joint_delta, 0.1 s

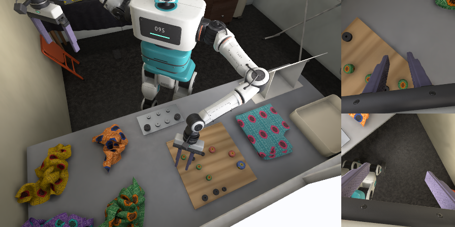R joints -12 131 32 97 -49 98 -154, 385 -356 424, 0 0 -100, 0 -100 0, 128. L joints 88 50 -109 93 -117 53 58, 597 290 76, 45 2 -89, 4 -100 0, 41. Torso joints 384. Base. Camera 858 283 954, -50 -14 -85, -34 94 5

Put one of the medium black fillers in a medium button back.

R500504502493503505498500 L505508497417556464407500 T496 B500500500
